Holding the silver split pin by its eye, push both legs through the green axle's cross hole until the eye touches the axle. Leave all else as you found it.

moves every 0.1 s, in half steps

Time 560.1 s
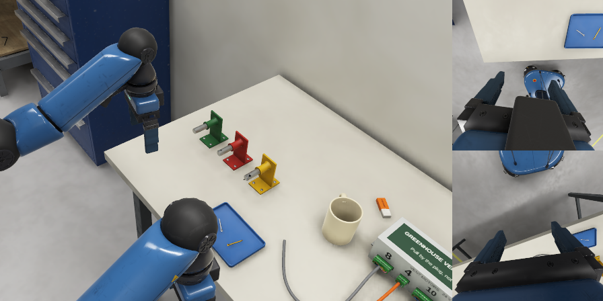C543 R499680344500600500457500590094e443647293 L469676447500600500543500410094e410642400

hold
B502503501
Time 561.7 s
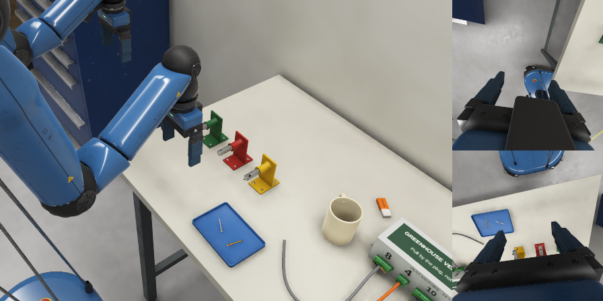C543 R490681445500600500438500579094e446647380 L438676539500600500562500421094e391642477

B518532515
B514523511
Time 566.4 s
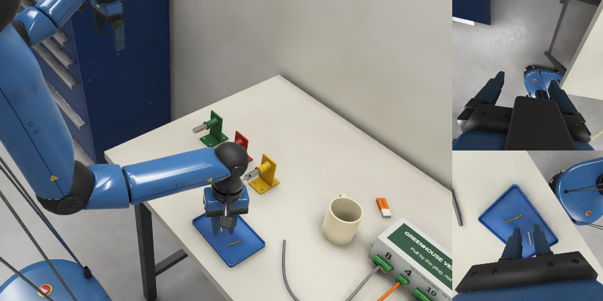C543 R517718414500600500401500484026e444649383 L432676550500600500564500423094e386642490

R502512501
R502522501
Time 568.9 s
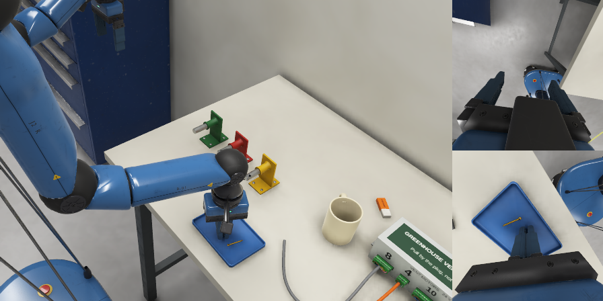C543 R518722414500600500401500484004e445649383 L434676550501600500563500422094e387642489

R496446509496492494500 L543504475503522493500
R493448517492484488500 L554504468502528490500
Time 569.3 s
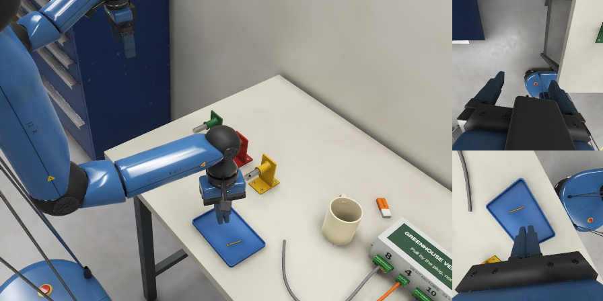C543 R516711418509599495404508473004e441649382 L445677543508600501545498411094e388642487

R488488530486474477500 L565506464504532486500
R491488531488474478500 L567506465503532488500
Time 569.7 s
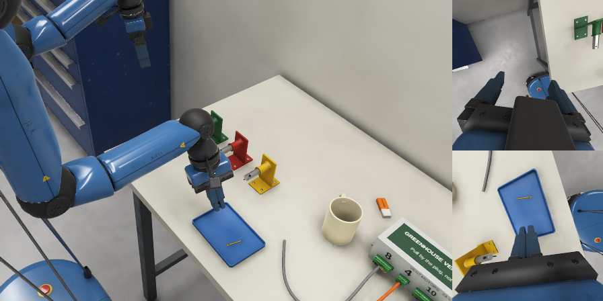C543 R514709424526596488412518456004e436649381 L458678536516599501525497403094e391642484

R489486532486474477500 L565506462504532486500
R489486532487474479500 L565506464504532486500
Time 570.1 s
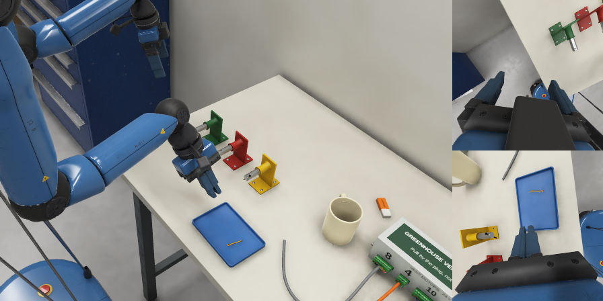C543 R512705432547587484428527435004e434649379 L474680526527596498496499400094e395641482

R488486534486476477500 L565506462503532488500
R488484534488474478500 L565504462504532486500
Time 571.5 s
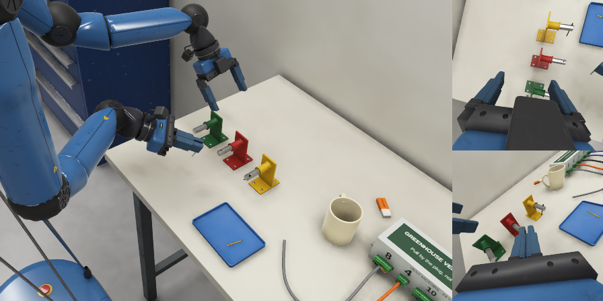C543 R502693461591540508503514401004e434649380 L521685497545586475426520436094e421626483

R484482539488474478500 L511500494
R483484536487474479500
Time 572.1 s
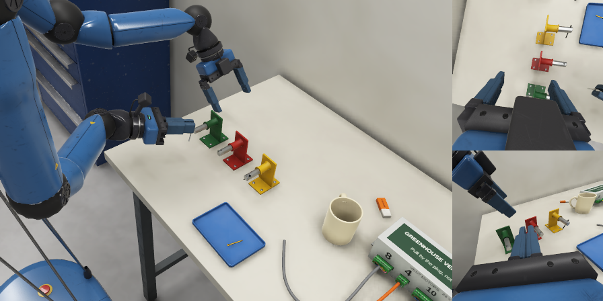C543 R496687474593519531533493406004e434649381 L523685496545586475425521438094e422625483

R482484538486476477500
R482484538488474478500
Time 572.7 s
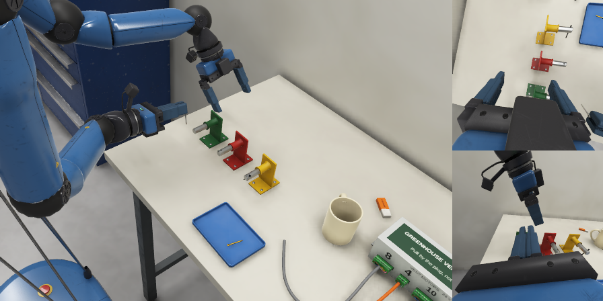C543 R490683487584504555553468421004e434649381 L523685497545586475425521438094e422625483

R486490524491482485500
R491494516493488491500
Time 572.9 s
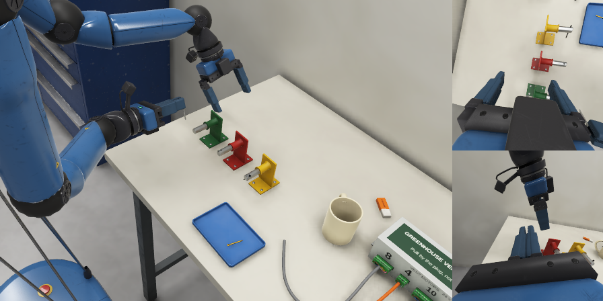C543 R489682490580501560556462427004e434649381 L523685497545586475425521438094e422625483

R494496508
hold
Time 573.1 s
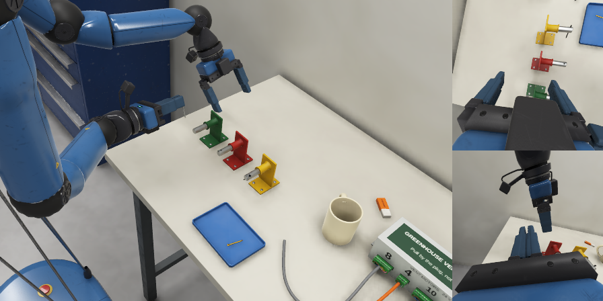C543 R488681491578501562557459429004e434649381 L523685497545586475425521438094e422625483

R500500500
hold
R502500501 L501502498
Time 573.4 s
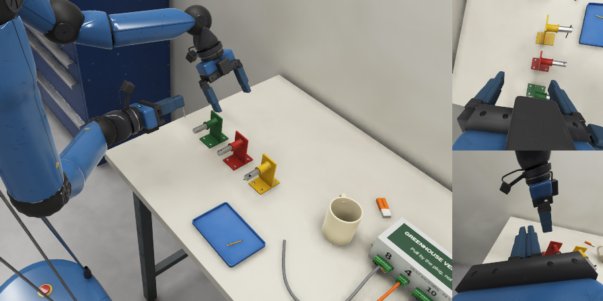C543 R488681491578501562557460429004e434649381 L523685497545586475425521438094e422625483

R509510510 L505512493497498497500
R516520518501500498500 L509524489496496494500
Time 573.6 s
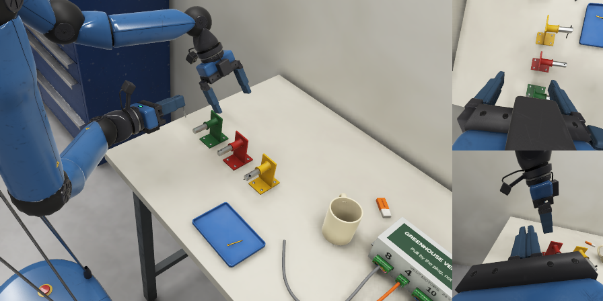C543 R489682492578501562557459429004e434649383 L523686496546585474425521437094e422625483

R522530524 L511536485496492494500
R524536525 L513540484496490494500
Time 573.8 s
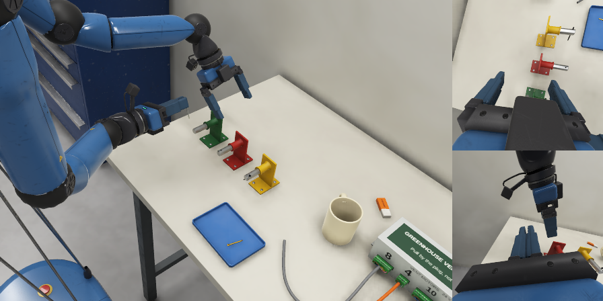C543 R491685494578500562557459428004e435649388 L524690494549583474428522435094e422625482

R519532517 L511534485496492494500
R512526503499498502500 L508522490498494495500
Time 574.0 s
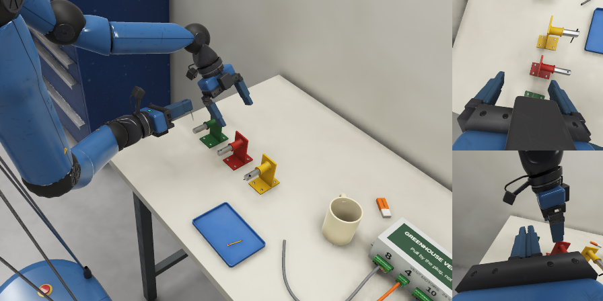C543 R494689497578500562557459428004e436648392 L526694493551582474430522432094e423625482

R505514498 L505512493
hold
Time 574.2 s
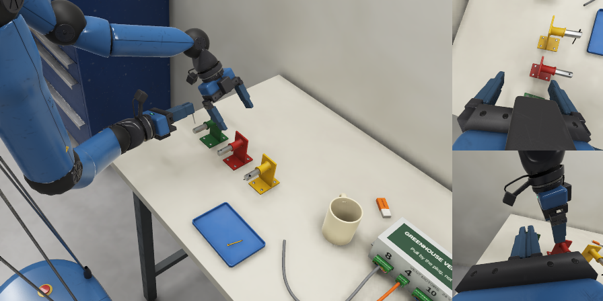C543 R495691496578500563558459429004e436648393 L527696492553581475431523431094e423625481

L498498499
R498500499
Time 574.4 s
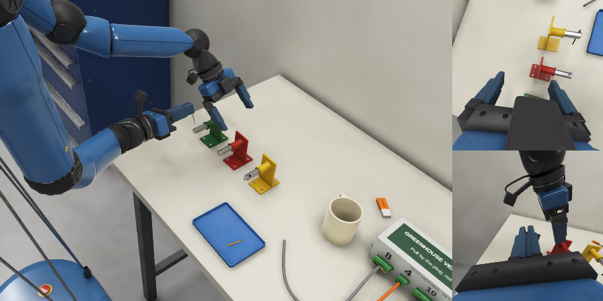C543 R495691496578500563557460429004e436648393 L526695492553581475431523431094e423625481

hold
hold
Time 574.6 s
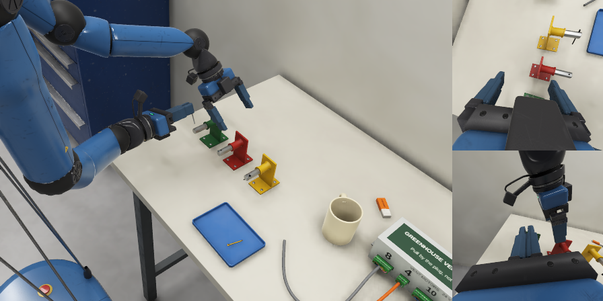C543 R494691496578500563557460429004e436648393 L526695492553581475431523431094e423625481

L498498495506504502500
L496498488514508504500
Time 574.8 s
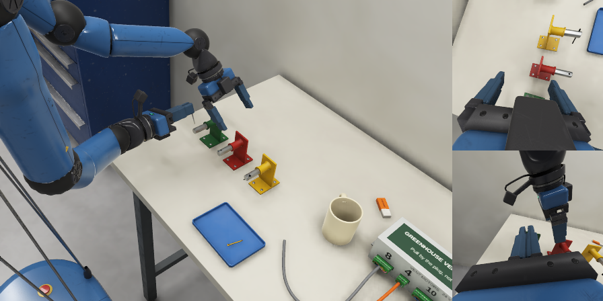C543 R494691496578500563558459429004e436648393 L526695492552582475430524432094e423625481

L494496482521510507500
L493496480527512509500
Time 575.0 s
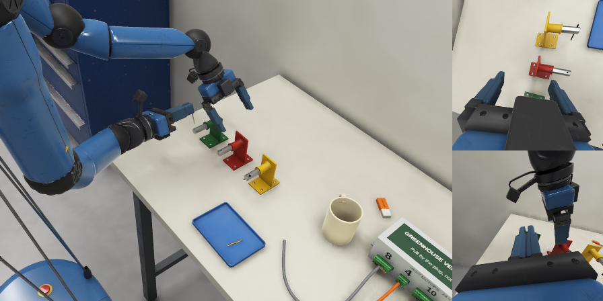C543 R494691496578500563557459429004e436648393 L526695490549585480427527437094e422626479

L492496477531514509500
L492494477531516509500
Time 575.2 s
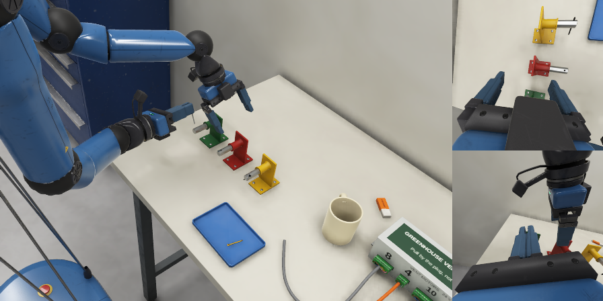C543 R494691496578500563557460429004e436648393 L525695487546588488423532445094e422628475

L493494480528514510500
L492496482527512509500
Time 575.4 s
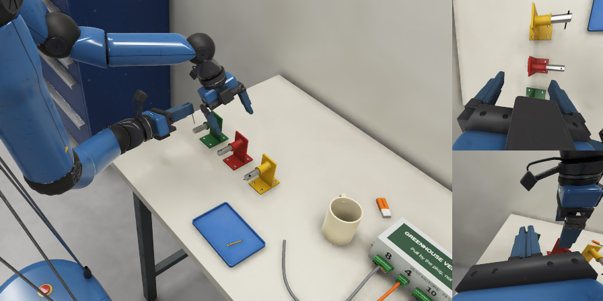C543 R494691496578500563557460429004e436648393 L524694485542591495419535453094e422628472

L495496485521510507500
L498496490514506504500
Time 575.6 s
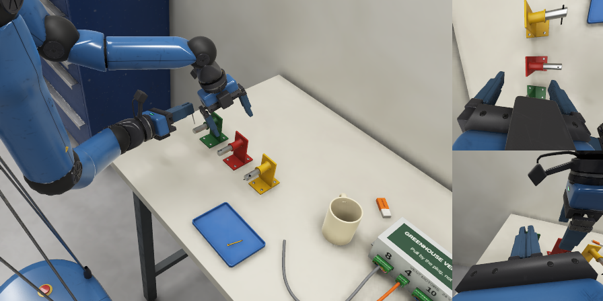C543 R494691496578500563557460429004e436648393 L523694483540592502416537459094e422629470

hold
L498500499502500501500
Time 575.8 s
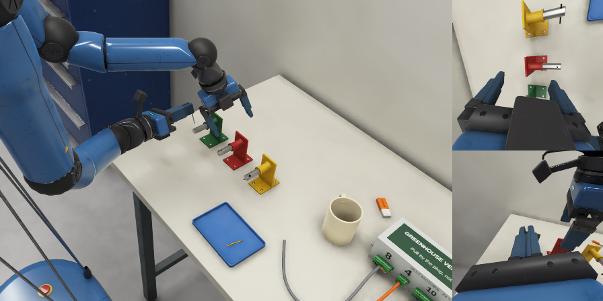C543 R494691496578500563557460429004e436648393 L523693483539592504416538461094e422629469

hold
hold
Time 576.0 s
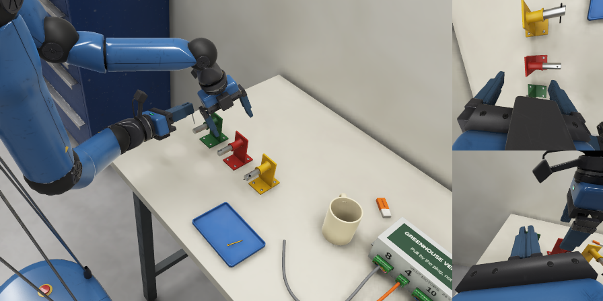C543 R494691496578500563557459429004e436648393 L523693483539592504416538461094e422629469

R502504496504500502500
R504508495506500502500
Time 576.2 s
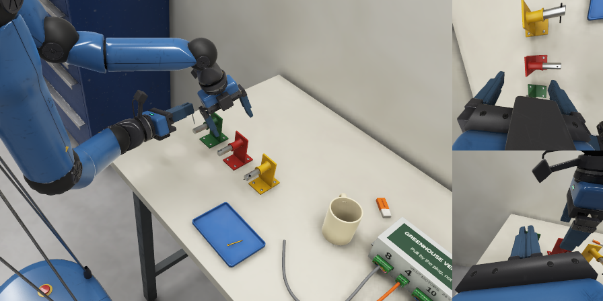C543 R495692496578500563558461428004e436648393 L523693483539592504416538461094e422629469

R503508497503500503500
R503506499
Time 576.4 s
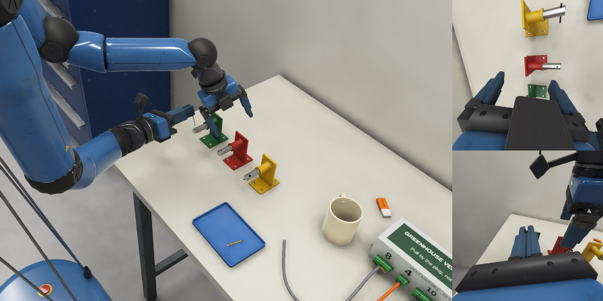C543 R495692496578500563558462428004e436648394 L523693483539592504416538461094e422629469

R501506498
R501504498
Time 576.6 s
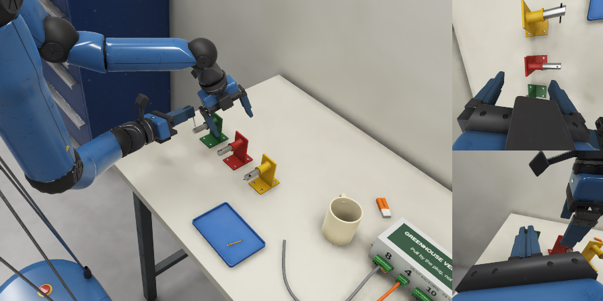C543 R495693495578500563558462428004e437648394 L523693483539592504416538461094e422629469

R501504498
R501504498
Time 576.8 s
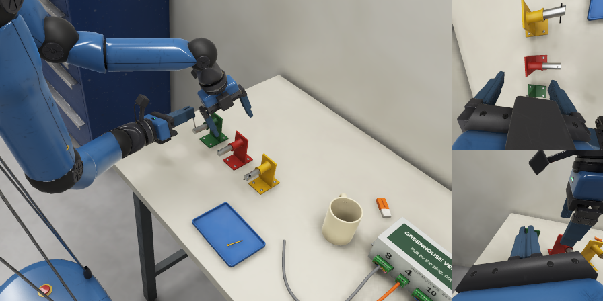C543 R495694495578500563558462428004e437648394 L523693483539592504416538461094e422629469

R501502498
R501504498
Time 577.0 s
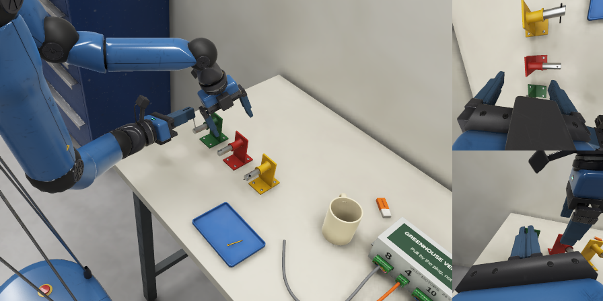C543 R495694495578500563558462428004e437648394 L523693483539592504416538461094e422629469

R501504498
R501504498
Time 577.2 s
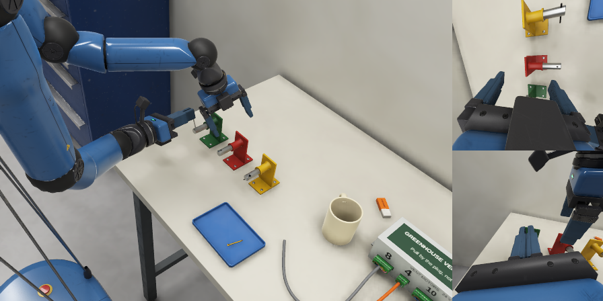C543 R495695495578500563558462428004e437648394 L523693483539592504416538461094e422629469

hold
hold
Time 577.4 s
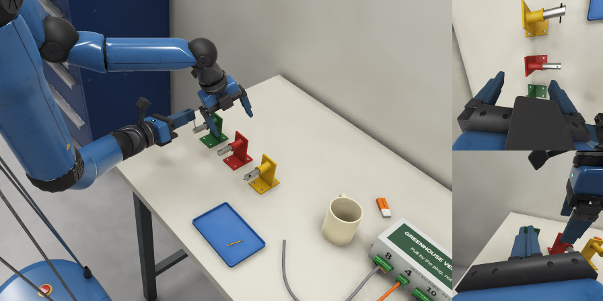C543 R496695495578500563558462428004e437648394 L523693483539592504416538461094e422629469

hold
R503504499
R503510497
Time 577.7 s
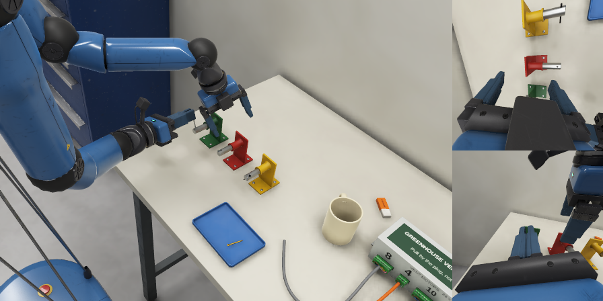C543 R496696495578500563558462428004e437648395 L523693483539592504416538461094e422629469

R504514495
R503518493
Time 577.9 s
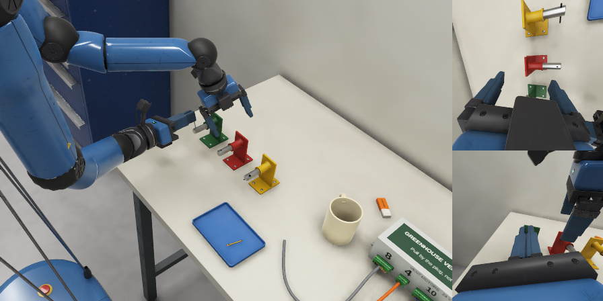C543 R496697495578500563558463428004e437648396 L523693483539592504416538461094e422629469

R506522492
R506522492500500500500
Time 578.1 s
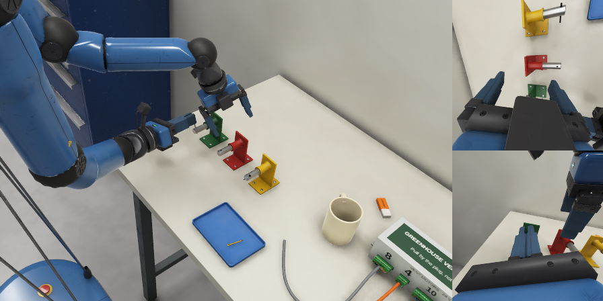C543 R496699494578500563558462428004e438647397 L523693483539592504416538461094e422629469

R505518493
R505516493
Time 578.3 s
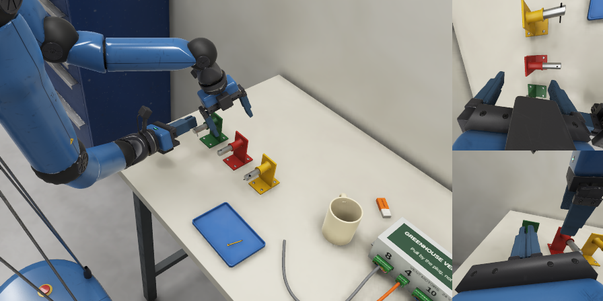C543 R497701493578499563558462428004e438647399 L523693483539592504416538461094e422629469

R504514495
R502510496
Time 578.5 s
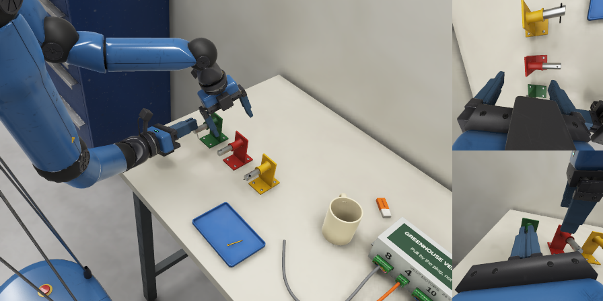C543 R497702493577499563558463428004e439647400 L523693483539592504416538461094e422629469

R502506496
hold
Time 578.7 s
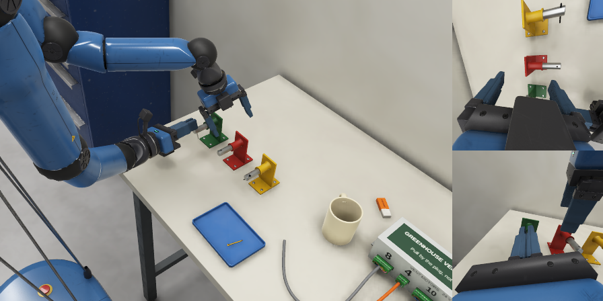C543 R497702493578499563558463428004e439647400 L523693483539592504416538461094e422629469

hold
R502506496499502502536
hold
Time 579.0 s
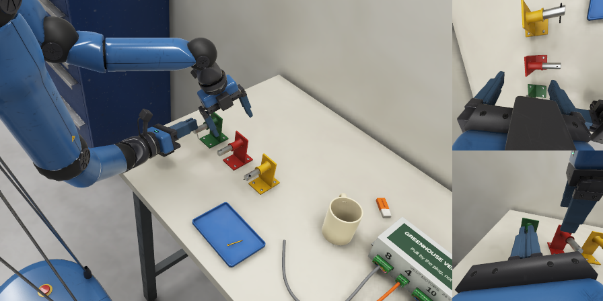C543 R497702493578499563558463428004e439647400 L523693483539592504416538461094e422629469

hold
hold
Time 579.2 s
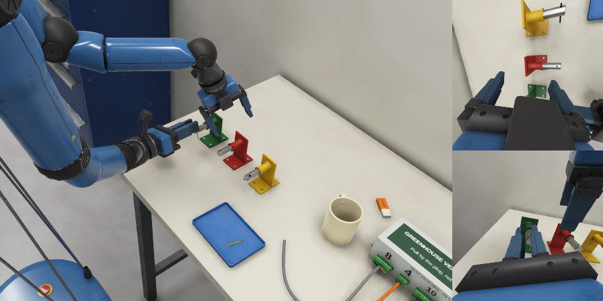C543 R498703492578499562558463427024e439647400 L523693483539592504416538461094e422629469

hold
hold
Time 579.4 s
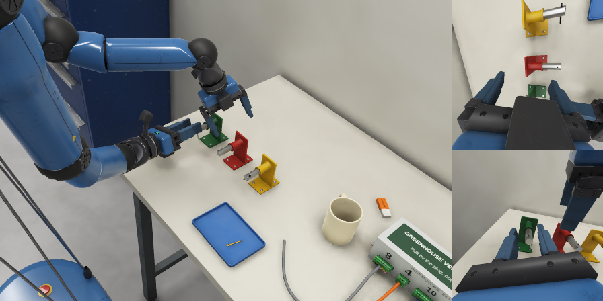C543 R498703492578500562558463427040e439647400 L523693483539592504416538461094e422629469

hold
hold
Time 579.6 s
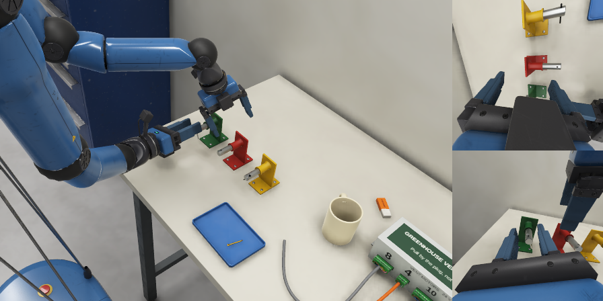C543 R498703492578500562558463427040e439647400 L523693483539592504416538461094e422629469

R499500502
R497498501 L500498500
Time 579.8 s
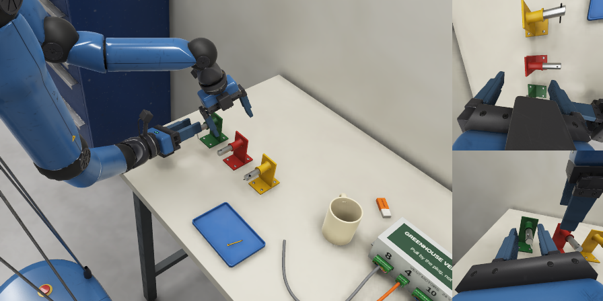C543 R498703492578500562558463427040e439646401 L523693483539592504416538461094e422629469

R490486498 L501482503
R478476491 L502464505
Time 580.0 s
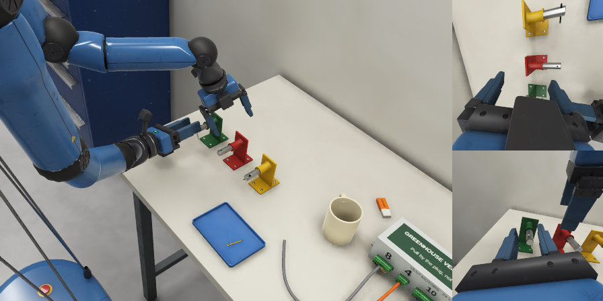C543 R497702492578500562558463427040e438647399 L523692483539592504416537461094e421629469

R461468479 L502450510
R450464469 L502444512
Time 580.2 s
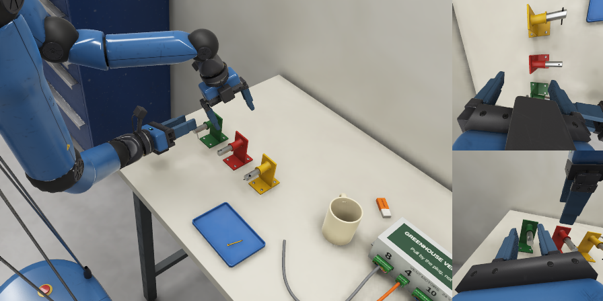C543 R493698490578500562558463427040e436648392 L523687484539592504416538461094e421629470

R449464466 L502450510
R455470468 L502466505
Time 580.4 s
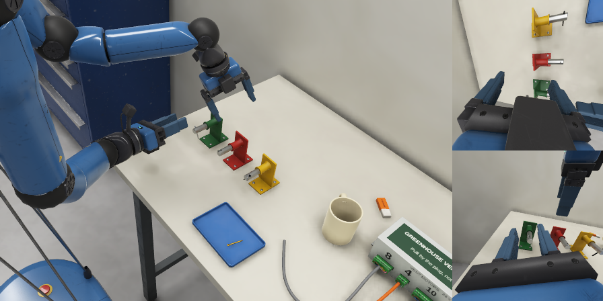C543 R487694487578500563558463428040e434649384 L524681485539592504416538461094e422628470

R467478475 L501484503
R478484485
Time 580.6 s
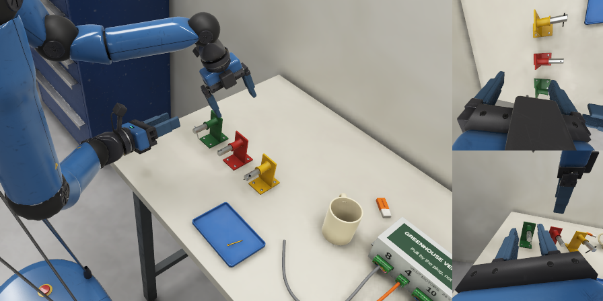C543 R483692484578500562558463428040e433649379 L524679485539592504416538461094e422628470

R490492494
R496498498
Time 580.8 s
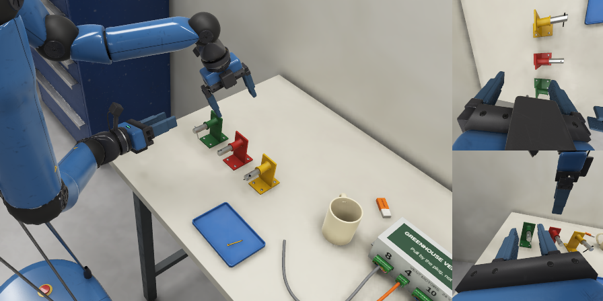C543 R481691483578500562558463427040e433649378 L524679486539592504416538461094e422628470

hold
hold
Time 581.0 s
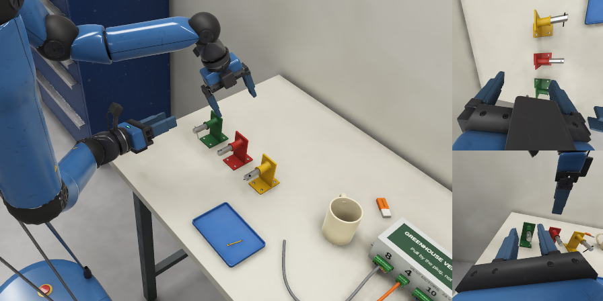C543 R481691483578500562558463427040e433649378 L524679486539592504416538461094e422628470

hold
hold
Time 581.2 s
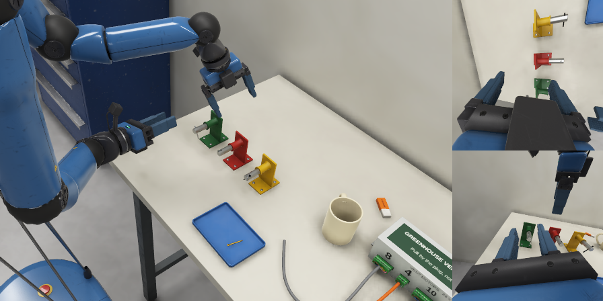C543 R481691483578500562558463427040e433649378 L524679486539592504416538461094e422628470

hold
hold
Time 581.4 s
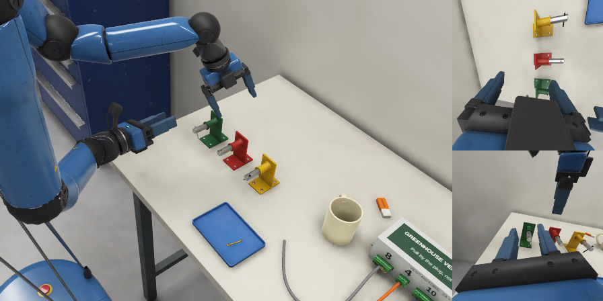C543 R481691483578500562558463427040e433649378 L524679486539592504416538461094e422628470

hold
